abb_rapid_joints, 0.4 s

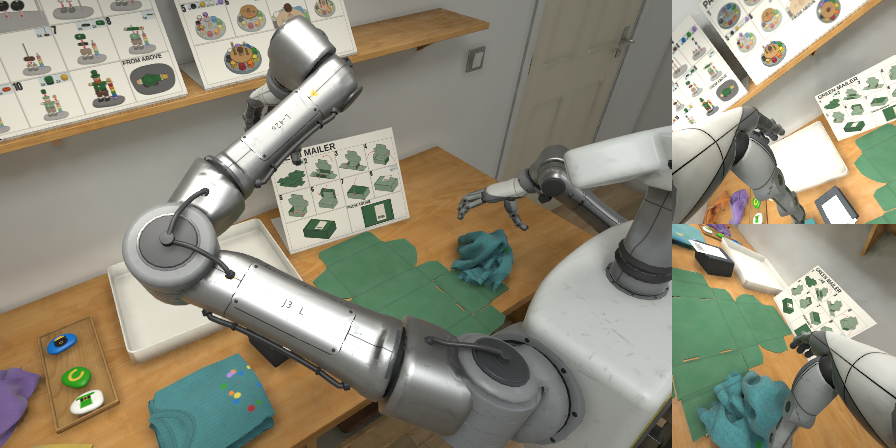R joints 0 48 9 133 60 -86 2, 484 -396 981, -1 1 -100, 88 47 0, 104, tips 6 -32 120, 25 133 121, 7 134 121, -11 134 117. L joints 96 58 -55 111 78 -98 72, 642 138 1348, 0 0 -100, -100 0 0, 104, tips 9 10 133, 25 -112 135, 6 -113 135, -11 -113 131. Torso joints 784. Base. Camera -43 538 1780, 62 -48 -62, -62 -79 -2
T_ROB_R: MoveAbsJ [0.1,47.8,9.2,132.8,59.6,-85.9,2.1], vmax, fine, tool0;
T_ROB_R: g_MoveTo 103.7;
T_ROB_R: Set_thumb [6.4,-31.8,120.5];
T_ROB_R: Set_index [24.8,133.2,120.6];
T_ROB_R: Set_middle [6.6,134.5,120.6];
T_ROB_R: Set_ring [-11.4,133.9,117.1];
T_ROB_L: MoveAbsJ [95.6,57.7,-54.9,111.0,77.5,-97.5,71.7], vmax, fine, tool0;
T_ROB_L: g_MoveTo 103.7;
T_ROB_L: Set_thumb [8.8,10.0,133.1];
T_ROB_L: Set_index [24.9,-112.5,134.8];
T_ROB_L: Set_middle [6.5,-112.6,135.3];
T_ROB_L: Set_ring [-11.3,-113.2,131.3];
Set_torso [783.6];
Set_base [0.0,0.0,0.0];

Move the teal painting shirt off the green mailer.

T_ROB_R: MoveAbsJ [-3.7,43.6,5.0,128.3,54.2,-79.6,-5.2], vmax, fine, tool0;
T_ROB_R: Set_thumb [5.9,-27.8,124.2];
T_ROB_R: Set_index [24.8,130.1,123.0];
T_ROB_R: Set_middle [6.6,131.9,122.0];
T_ROB_R: Set_ring [-11.5,132.2,118.1];
T_ROB_L: MoveAbsJ [95.5,57.7,-54.9,111.1,77.4,-97.5,71.8], vmax, fine, tool0;
Set_torso [785.0];
